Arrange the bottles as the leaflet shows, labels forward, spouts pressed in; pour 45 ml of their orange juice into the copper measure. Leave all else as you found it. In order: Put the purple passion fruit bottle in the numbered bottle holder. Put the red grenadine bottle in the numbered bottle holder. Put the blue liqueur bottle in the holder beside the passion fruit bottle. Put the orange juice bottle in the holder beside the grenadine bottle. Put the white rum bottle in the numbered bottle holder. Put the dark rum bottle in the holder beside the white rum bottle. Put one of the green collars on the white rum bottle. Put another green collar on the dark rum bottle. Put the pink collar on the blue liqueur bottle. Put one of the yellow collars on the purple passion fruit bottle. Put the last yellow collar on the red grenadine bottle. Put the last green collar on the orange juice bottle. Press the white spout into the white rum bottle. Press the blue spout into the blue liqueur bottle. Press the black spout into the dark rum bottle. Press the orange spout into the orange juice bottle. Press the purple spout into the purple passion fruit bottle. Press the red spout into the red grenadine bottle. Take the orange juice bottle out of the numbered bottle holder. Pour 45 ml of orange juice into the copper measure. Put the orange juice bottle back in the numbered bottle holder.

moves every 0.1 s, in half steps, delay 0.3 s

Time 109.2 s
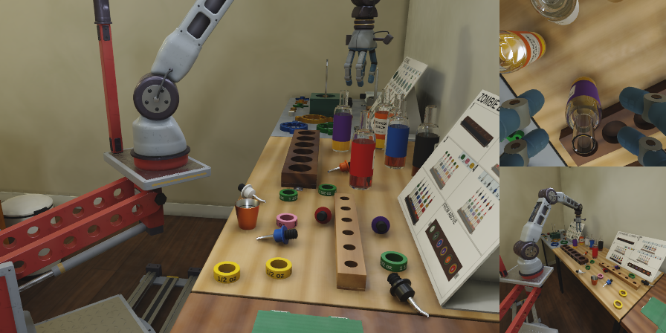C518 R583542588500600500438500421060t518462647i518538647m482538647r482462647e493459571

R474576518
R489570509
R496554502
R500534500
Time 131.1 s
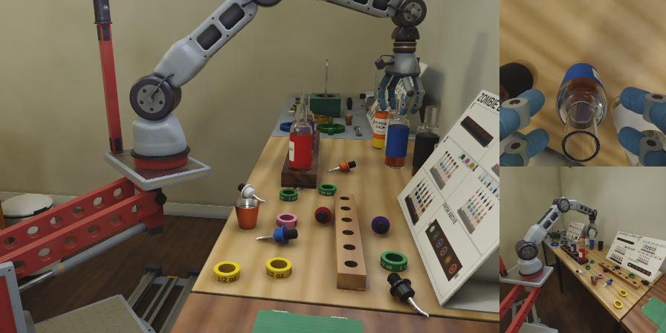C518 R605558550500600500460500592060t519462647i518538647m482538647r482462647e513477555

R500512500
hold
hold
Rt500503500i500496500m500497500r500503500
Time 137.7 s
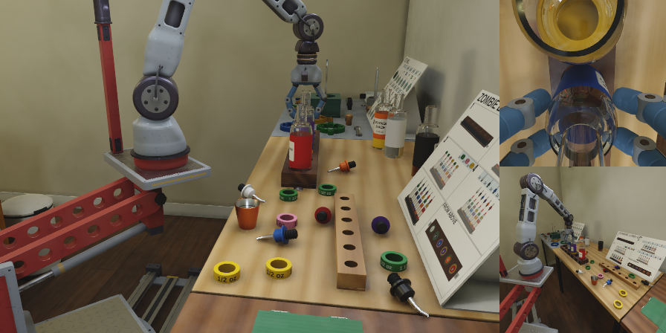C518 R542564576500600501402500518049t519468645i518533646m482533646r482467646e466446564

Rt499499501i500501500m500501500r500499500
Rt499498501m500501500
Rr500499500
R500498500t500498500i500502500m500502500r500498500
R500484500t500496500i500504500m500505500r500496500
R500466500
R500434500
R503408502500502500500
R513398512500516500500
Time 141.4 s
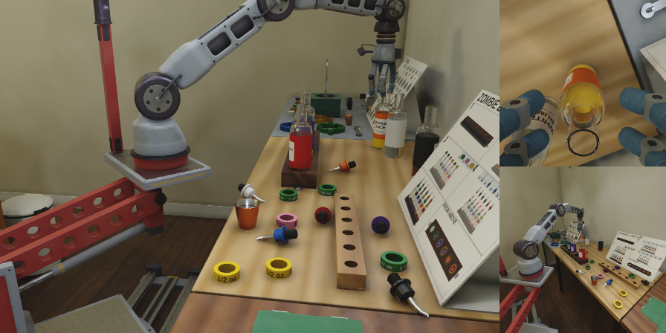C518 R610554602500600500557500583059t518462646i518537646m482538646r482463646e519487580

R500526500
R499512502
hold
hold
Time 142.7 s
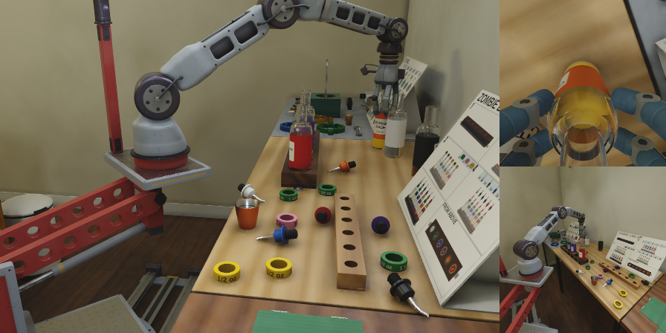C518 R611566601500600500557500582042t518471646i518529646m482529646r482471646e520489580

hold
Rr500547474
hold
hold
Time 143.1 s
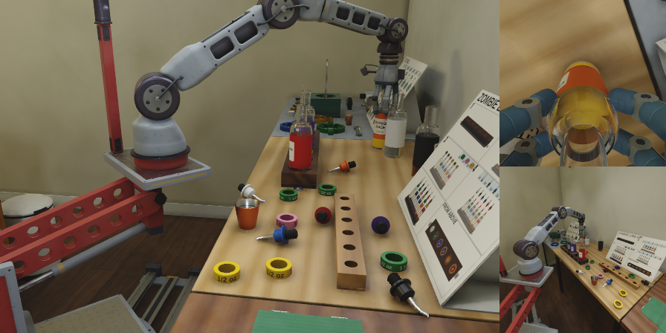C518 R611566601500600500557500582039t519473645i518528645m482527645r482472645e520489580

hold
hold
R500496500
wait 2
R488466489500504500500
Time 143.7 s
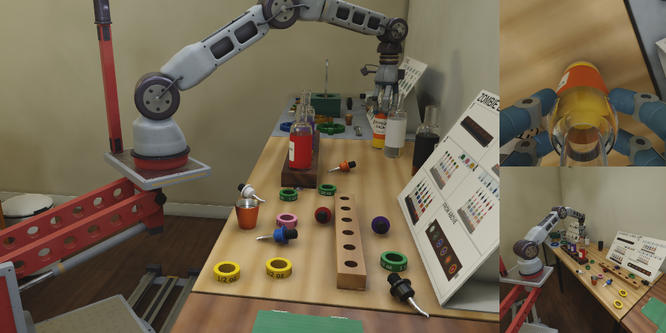C518 R611566601500600500557500582039t519473645i518528645m482527645r482472645e520489580

R473438476500510500500
R445434450500520500500
R423460429500528500500
R409472414500532500500
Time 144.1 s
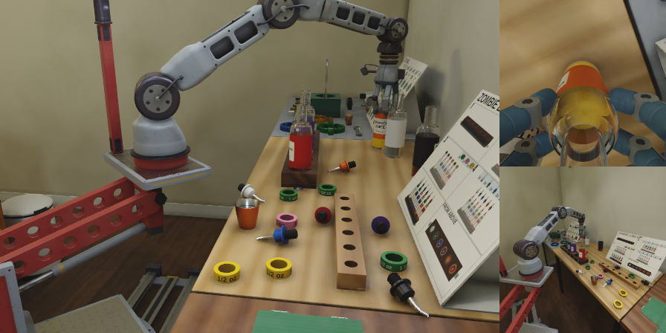C518 R610563600500600500558500582039t519473645i518528645m482527645r482472645e517484578

R408476413500532500500
R409482411499532502500
R410482410499534502500
R414488408499534502500
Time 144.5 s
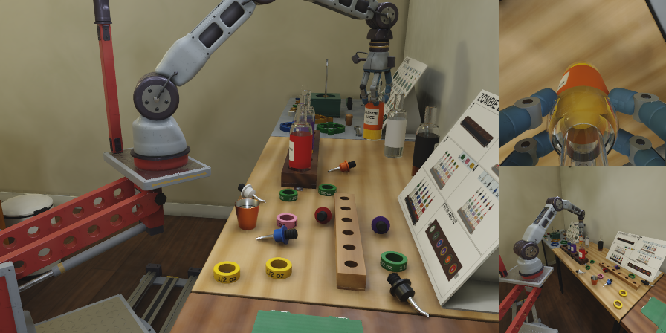C518 R595555585501600500572499569039t519473645i518528645m482527645r482472645e502466569

R415488406500536500500
R414492408500538500500
R409490414500540500500
R405490423499544502500
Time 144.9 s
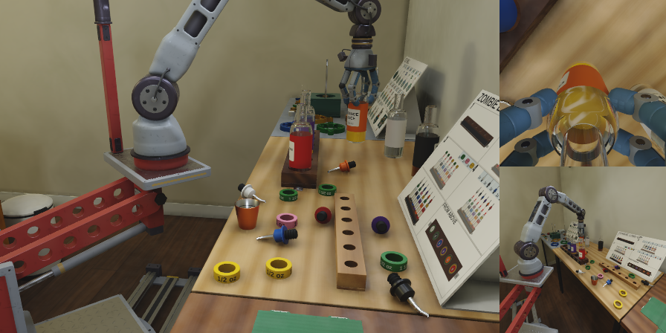C518 R577553567501600500586499550039t519473645i518528645m482527645r482472645e486455561

R397488430499548502500
R392488438499552502500
R388488446500554500500
R405502458500548500500
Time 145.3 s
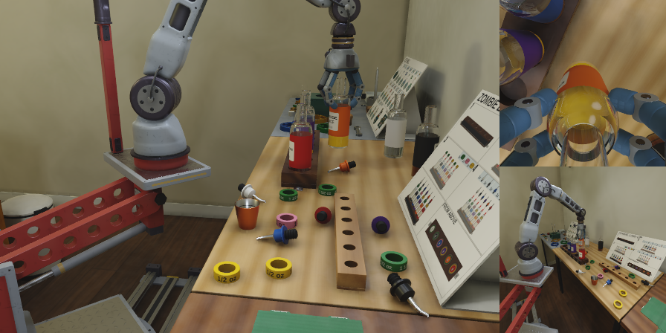C518 R558551550501600500597499523039t519473645i518528645m482527645r482472645e470447556

R428514467500536500500t499533485i501453475m501454475r501547474
R461514482499520502500i501453475m501454475r501547474
Ri501453475m501454475r501547474
R500498500i501453475m501454475r501547474
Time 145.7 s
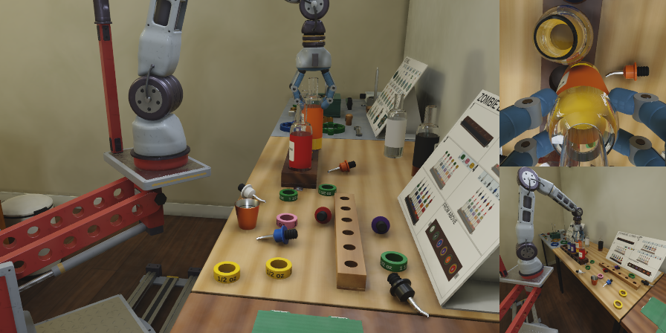C518 R538551540502600500599498488039t519473645i518528645m482527645r482472645e455443555

Ri501453475m501454475r501547474
Ri501453475m501454475r501547474
Ri501453474m501454474r501547474
Ri502453474m502454474r502547474
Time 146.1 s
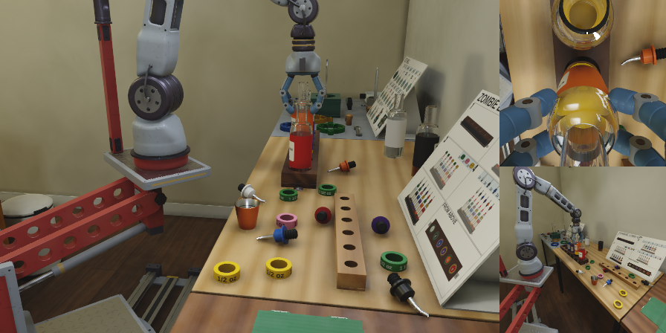C518 R534552538501600499598499482039t519473645i518528645m482527645r482472645e454442555

R500500500i502453475m502454475r502547474
Ri502453475m502454475r502547474
Ri502453475m502454475r502547474
Ri502453475m502454475r502547474
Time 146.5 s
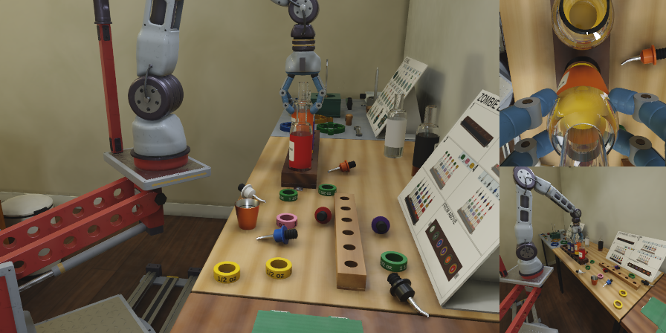C518 R534552538501600499598499482039t519473645i518528645m482527645r482472645e454442555

Ri502453474m502454474r502547474
Ri502453474m502454474r502547474
R502504501i502453475m502454475r502547474
R503516502i502453475m502454475r502547474
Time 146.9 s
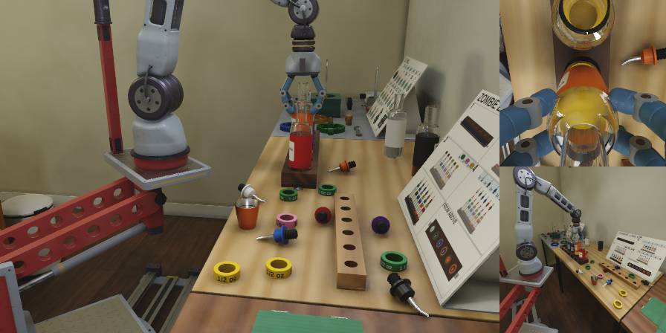C518 R534553538501600499598499483039t519473645i518528645m482527645r482472645e454442555

R503532502i502453474m502454474r502547474
R502542501i502453474m502454474r502547474
R500544500i502453474m502454474r502547474
R500536500i502453475m502454475r502547474
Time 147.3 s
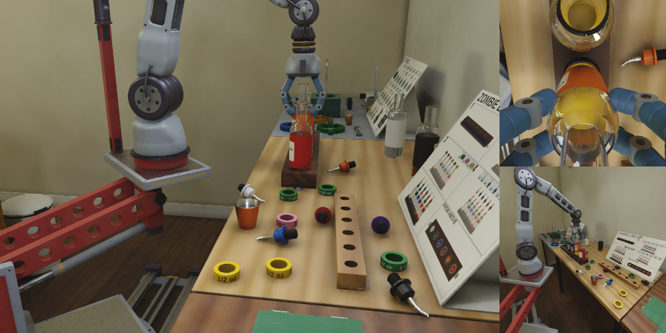C518 R535555538501600499598499483039t519473645i518528645m482527645r482472645e456443555

R499520502i502453475m502454475r502547474
R499506502i502453474m502454474r502547474
Ri502453474m502454474r502547474
R500502500i502453474m502454474r502547474
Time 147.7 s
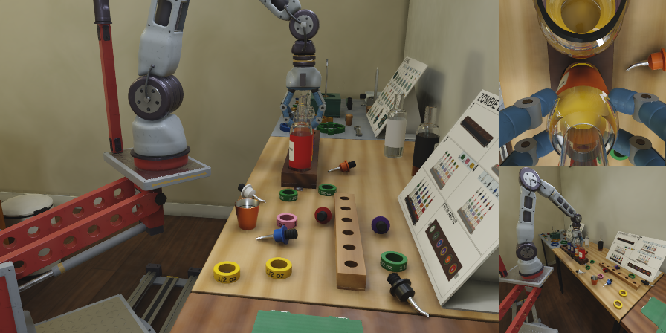C518 R535563538501600499598499483039t519473645i518528645m482527645r482472645e461444554

Ri502453474m502454474r502547474
R500504500t499525490i502462483m502463483r502538483
Rt500509498i501486497m501486497r501514497
Rt500499500i500500501m500500501r500500501
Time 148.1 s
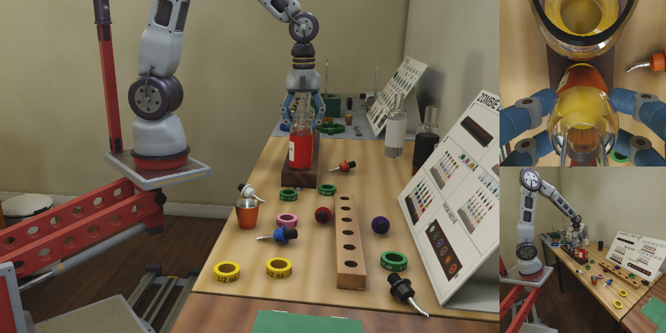C518 R535564538501600499598499483039t519473645i518528645m482527645r482472645e461444554

hold
Ri500500499m500500499r500500499
Rt500500499i500500499m500500499r500500499
Rt500498500i500502499m500502499r500498499
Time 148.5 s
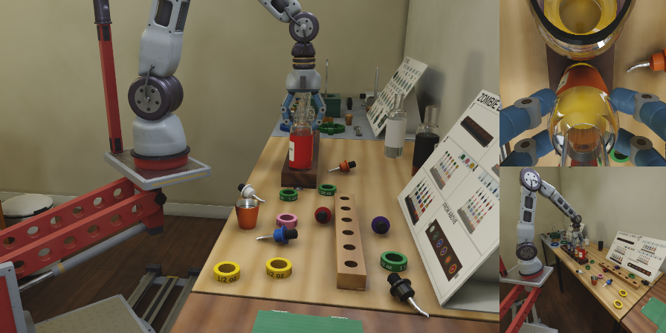C518 R535564538501600499598499483042t519471646i518530646m482529646r482471646e461444554

Rt500496500i500502500m500502500r500497500
Ri500502500m500502500r500497500
Rt500499500r500499500
Ri500500501
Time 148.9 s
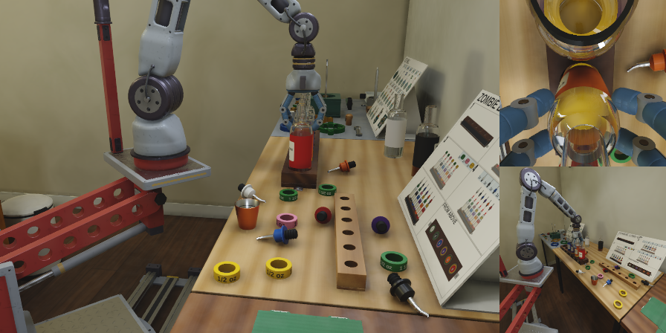C518 R535564538501600499598499483046t519470645i518532645m482531645r482469645e461444554

hold
Rt499499501i500501501m500501501r500499501
Rt499498501
Rm500501501r500499501
Ri500501500
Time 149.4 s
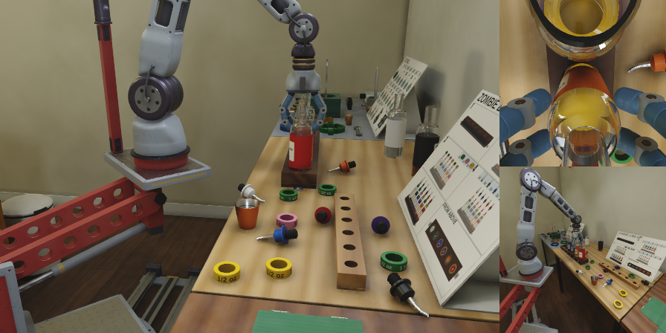C518 R535564538501600499598499483051t518466646i518534647m482534646r482466646e461444554

R500492500t500496500i500504500m500503500r500497500
R500480500m500504500r500496500
R500456500
R500428500i500502500
R504404501502496501500
R515394506502486501500
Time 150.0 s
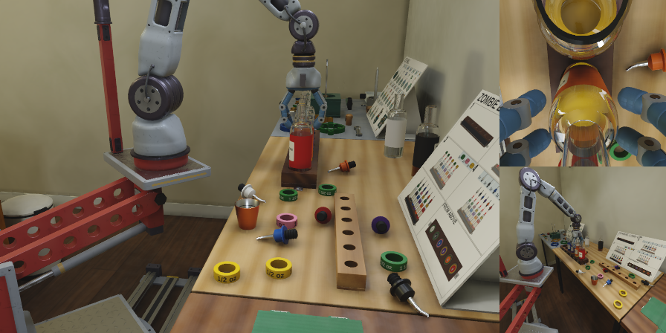C518 R535560538501600499598499483058t518463646i518537647m482537647r482463647e458443554

R532396514500468500500
R554404524500446500500
R572422533499428502500
R583444539499420502500
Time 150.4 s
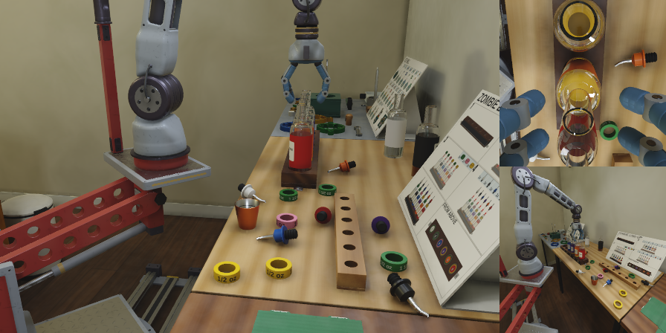C518 R538540540501600500600499493059t518463646i518538647m482538647r482462647e451442556

R585472542499416502500
R587502546500414500500
R591528552500412500500
R593546553500412500500
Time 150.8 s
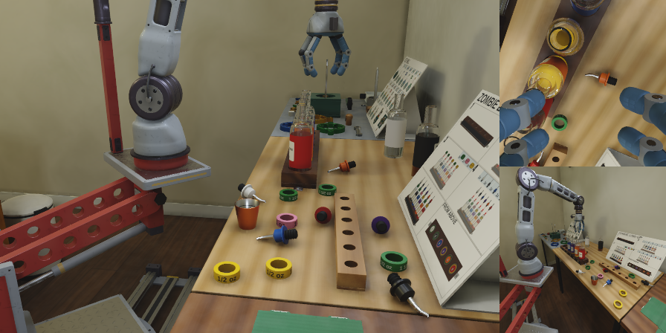C518 R553527547501600499590500544059t518463646i518538647m482538647r482462647e461444556

R594550554500412500500
R597544554501412498500
R602532554501412498500
R604520554498414499500
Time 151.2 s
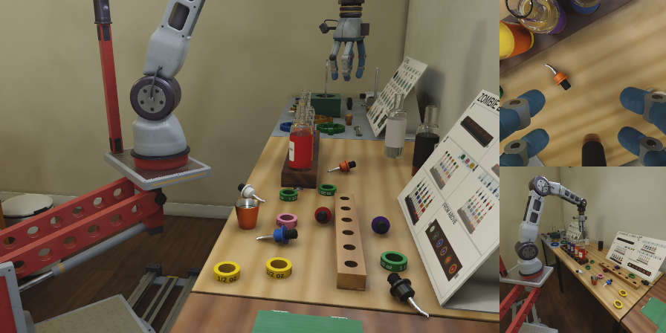C518 R572534557500600500548500588059t518463646i518538647m482538647r482462647e480451559

R596510548498422499500
R578504539501436498500
R551502525501458498500
R523500512501480498500
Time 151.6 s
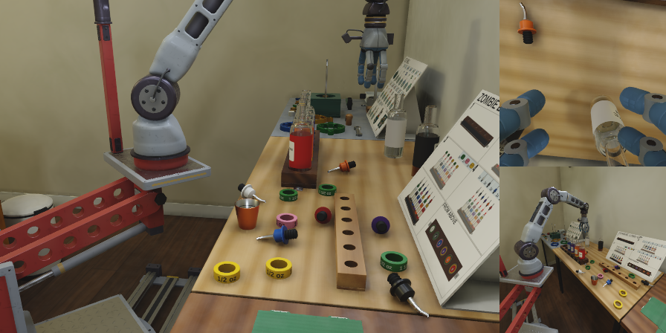C518 R592539568500600499490501600059t518463646i518538647m482538647r482462647e499463563

hold
hold
R500500500
R502502501
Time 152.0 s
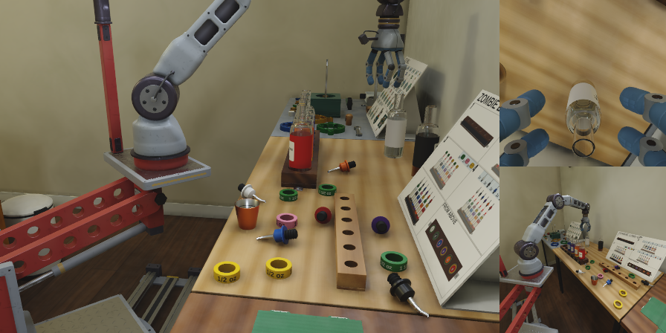C518 R599539572500600500471500596059t518463646i518538647m482538647r482462647e505468565

R512510504
R524522508
R543544512500502500500
R557562517
R557574517500504500500
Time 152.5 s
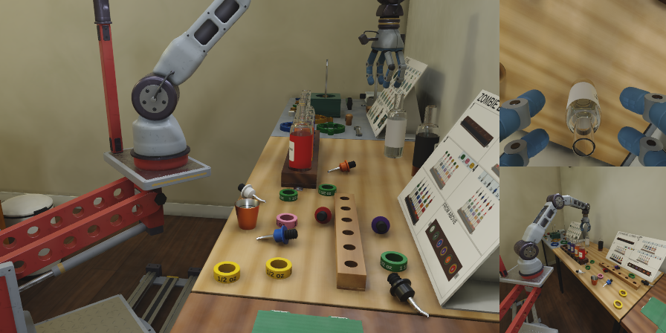C518 R600540572500600500471500596059t518463646i518538647m482538647r482462647e507470565

R544574515
R526570509
R514566505
R504550501
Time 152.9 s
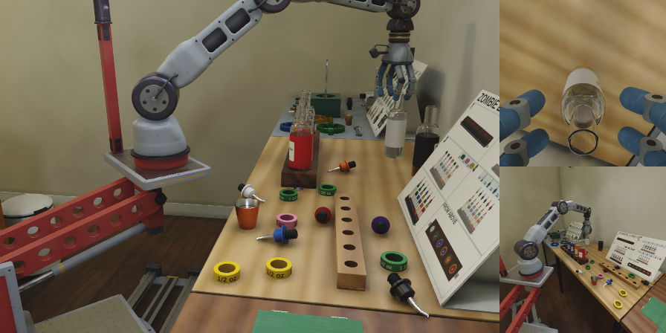C518 R610553575500600500473500596059t518463646i518538647m482538647r482462647e518483567

R500536500
hold
R500504500
R500500500
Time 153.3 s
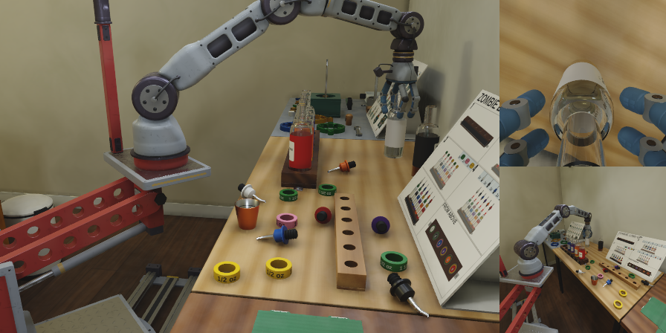C518 R613565576500600500474500596059t518463646i518538647m482538647r482462647e520486567

Rt500501500i500498500m500498500r500502500
Rt500505500i500495500m500495500r500505500
Rt500508500i500492500m500491500r500509500
Rt500510500i500489500m500489500r500511500
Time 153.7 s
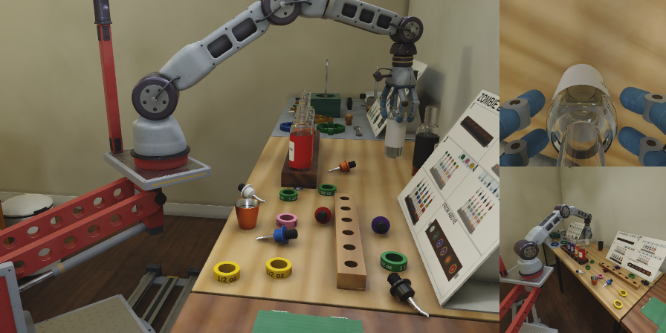C518 R613566576500600500474500596059t518463646i518538647m482538647r482462647e520486567

Rt500504500i500493499m500493499r500507499
Rt500515496i500478493m500478493r500522493
Rt500528489i500461482m500460482r500540482
Rt500535483i500453474m500452473r500549473
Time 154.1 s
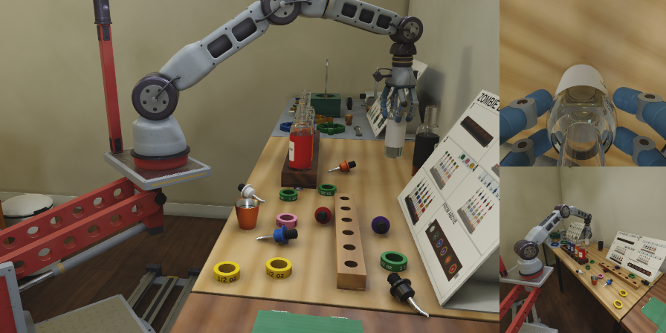C518 R613566576500600500474500596044t518470647i518530647m482530647r482470647e520486567

Rm500453474
Rt499533485r500547474
hold
hold
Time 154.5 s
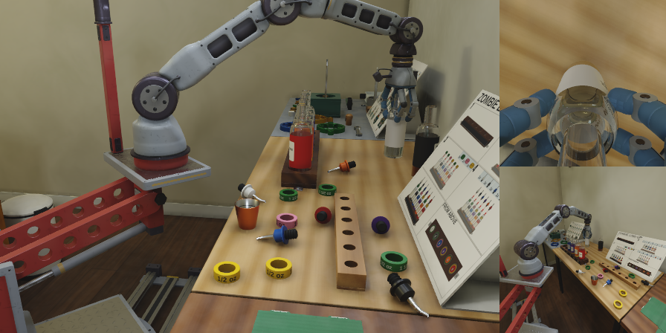C518 R613566576500600500474500596039t519473645i518527645m482528646r482472646e520486567

hold
hold
R500496500
hold
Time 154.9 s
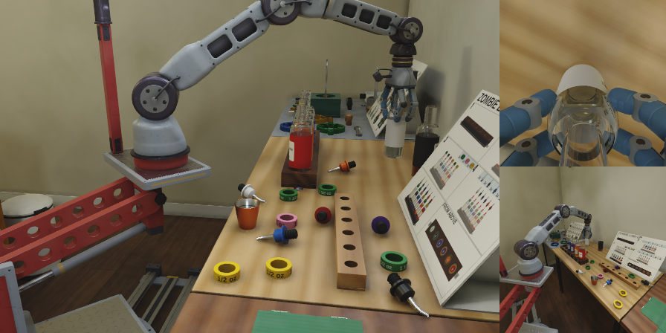C518 R613566576500600500474500596039t519473645i518528645m482528646r482473646e520486567

hold
hold
R487466508500494500500
R469440519500484500500
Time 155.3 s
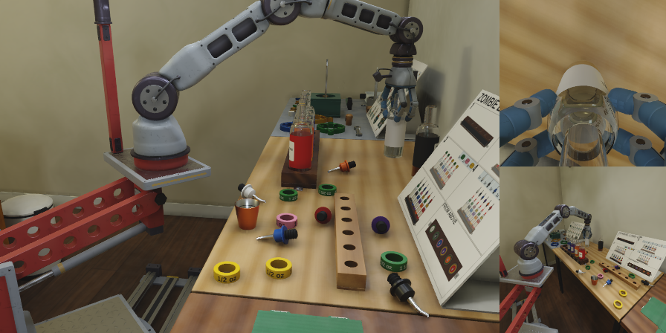C518 R613566576500600500474500596039t519473645i518528645m482528646r482473646e520486567

R437438538500468500500
R412466557499456502500
R394476567500448500500
R392480567500446500500
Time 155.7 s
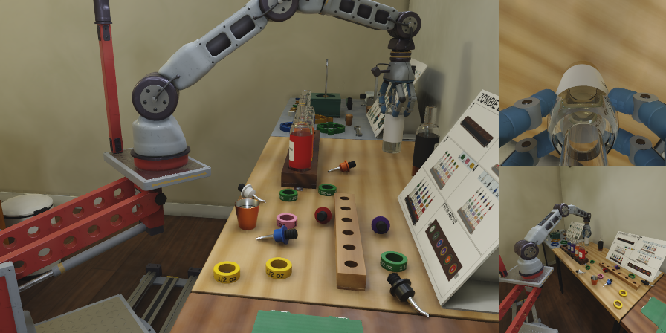C518 R609559579501600501467500594039t519473645i518528645m482528646r482473646e514479569

R393482565502446501500
R394482567502446501500
R394480567500446500500
R392480567500446500500
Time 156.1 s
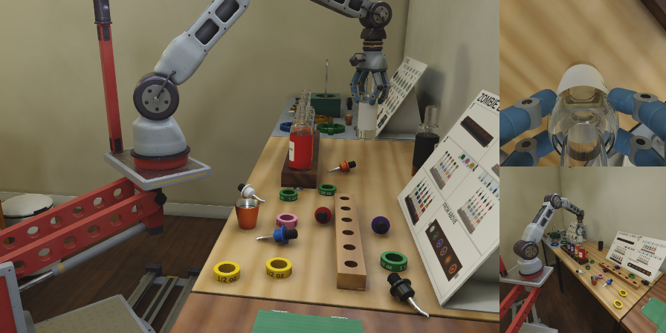C518 R588555591501600500435500576039t519473645i518528645m482528646r482473646e497463573

R392480567502446501500
R396484565502446501500
R413498555500454500500
R433512540500466500500
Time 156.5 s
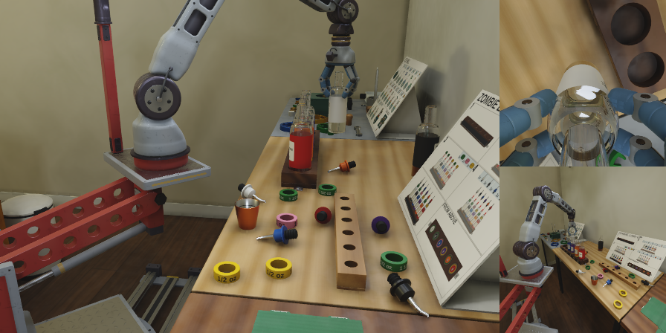C518 R566551605501600501412500547039t519473645i518528645m482528646r482473646e481453576

R463512523500482503500
hold
hold
R500498500500500500500
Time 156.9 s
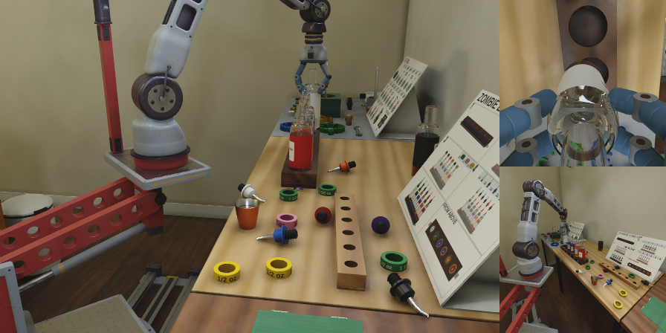C518 R550552615500600501402500519039t519473645i518528645m482528646r482473646e472449578

hold
R500506497
R499518494501502498500
R499532494
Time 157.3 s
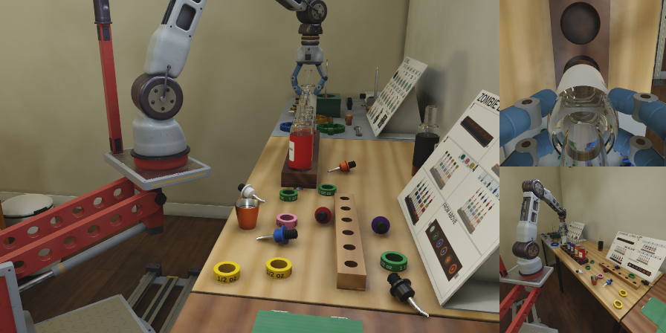C518 R549552615499600501402499518039t519473645i518528645m482528646r482473646e472450578

R500542497
R501542498
R500534500
R500520500
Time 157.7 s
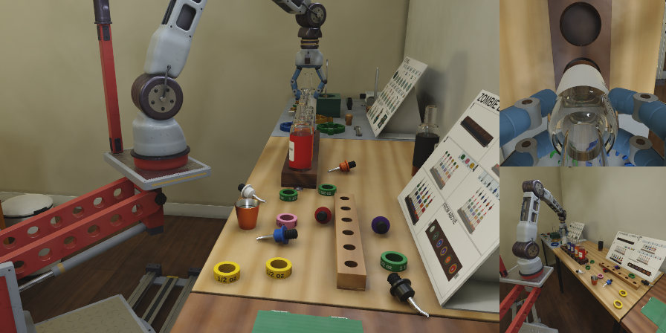C518 R549557615500600502402500519039t519473645i518528645m482528646r482473646e474450578

hold
hold
R498502499t500525490i501463484m501462483r501537483
Rt500509498i500486497m500486497r500514497
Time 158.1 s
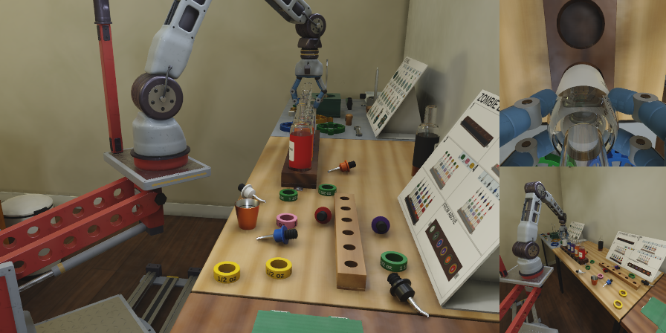C518 R549563615500600502402500519039t519473645i518528645m482528646r482473646e476452579

Rt500499500i500500501m500500501r500500501
R500502500i500501500r500499500
Rm500500499
Rt500500499i500500499m500500499
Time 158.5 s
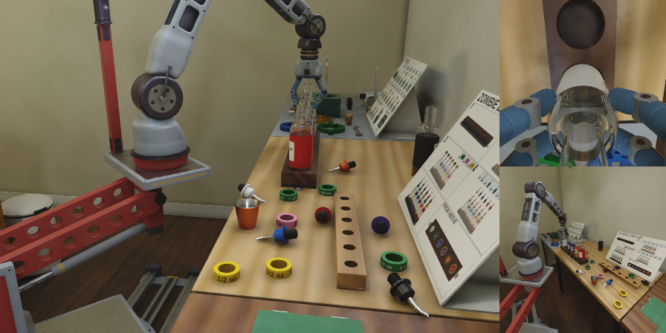C518 R549563614500600502402500519040t519472646i518528646m482528646r482471646e476451579

Rt500498500i500502500m500502500r500499500
Rt500497500i500503500m500503500r500498500
Ri500503500m500504500r500498500
Rt500499500m500502500
